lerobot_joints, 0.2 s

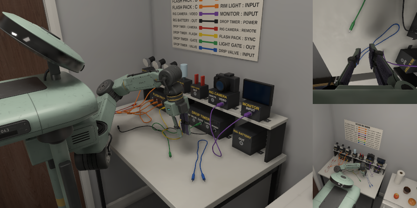R joints -58 106 58 122 -116 -98 17, 589 -71 129, 14 -10 -98, 99 1 14, 23. Torso joints 574. Base. Camera 4 -787 630, 50 78 -37, 83 -56 -6
{"j1.pos": -58.1, "j2.pos": 106.4, "j3.pos": 57.9, "j4.pos": 122.4, "j5.pos": -116.3, "j6.pos": -98.2, "j7.pos": 17.5, "grip.pos": 19, "t1.pos": 573.9, "forward.pos": 0.0, "left.pos": 0.0, "turn_left.pos": 0.0}

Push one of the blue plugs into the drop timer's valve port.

{"j1.pos": -48.1, "j2.pos": 106.3, "j3.pos": 59.3, "j4.pos": 121.5, "j5.pos": -118.6, "j6.pos": -98.2, "j7.pos": 25.0, "grip.pos": 19, "t1.pos": 574.2, "forward.pos": 0.0, "left.pos": -0.1, "turn_left.pos": 0.0}
